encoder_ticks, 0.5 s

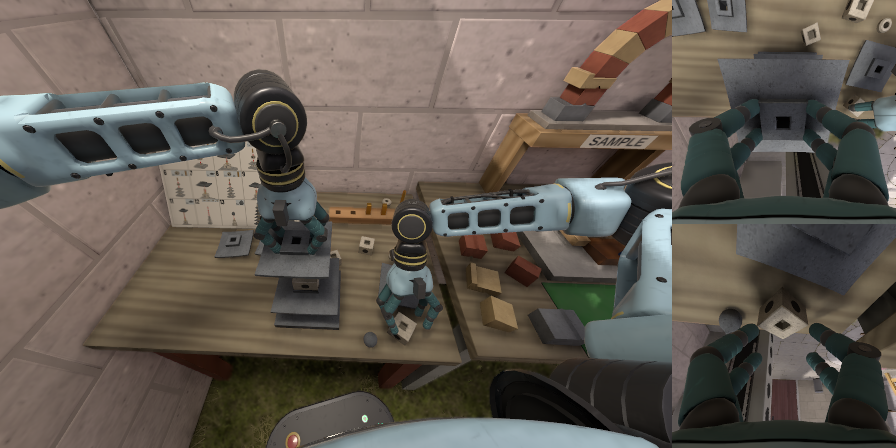R joints 105 61 -122 128 111 -82 155, 265 -206 767, -47 4 -88, -9 -100 0, 52, tips 19 -34 131, 19 34 131, -19 34 131, -19 -34 131. L joints 115 17 -95 100 -67 88 -24, 394 -9 936, 1 0 -100, -27 -96 0, 44, tips 19 29 130, 19 -31 131, -19 -31 131, -19 29 131. Torso joints 552. Base. Camera 131 -20 1251, 66 -16 -73, -23 -97 0
3241,2742,663,3503,3307,1119,3811,52,19,-34,131,19,34,131,-19,34,131,-19,-34,131,3357,2241,968,3181,1287,3055,1772,44,19,29,130,19,-31,131,-19,-31,131,-19,29,131,552,0,0,2048

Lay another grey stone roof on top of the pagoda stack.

3239,2742,661,3503,3304,1122,3810,52,19,-34,131,19,34,131,-19,34,131,-19,-34,131,3345,2226,962,3191,1276,3034,1793,29,19,7,124,19,4,118,-19,3,118,-19,-4,118,554,0,0,2048
